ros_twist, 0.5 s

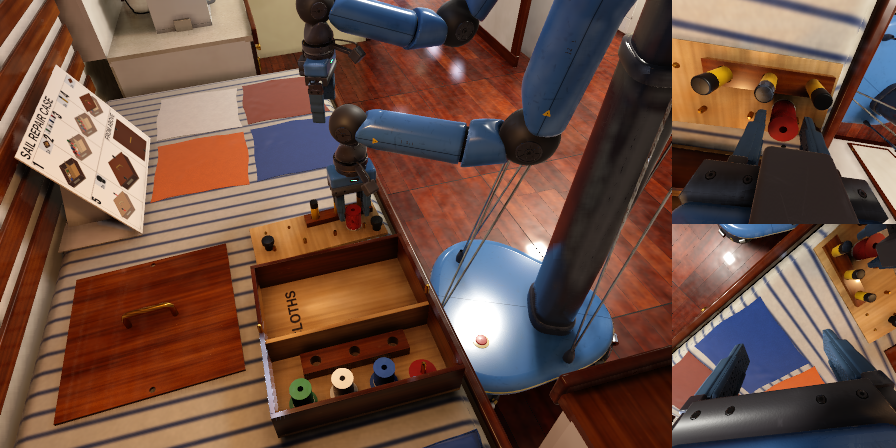R 532 3 937, 0 0 -100, 0 100 0, 94. L 435 187 784, 0 0 -100, -90 -43 0, 45. Base. Camera 271 922 1484, 19 -69 -70, -98 -21 -7

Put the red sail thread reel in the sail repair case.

right_twist: {linear: {x: 0.000, y: 0.000, z: 0.000}, angular: {x: 0.00, y: 0.00, z: 0.00}}
right_gripper: {position: 0.094}
left_twist: {linear: {x: 0.001, y: 0.000, z: -0.009}, angular: {x: 0.00, y: 0.00, z: -0.01}}
left_gripper: {position: 0.045}
cmd_vel: {linear: {x: 0.000, y: 0.000}, angular: {z: 0.000}}
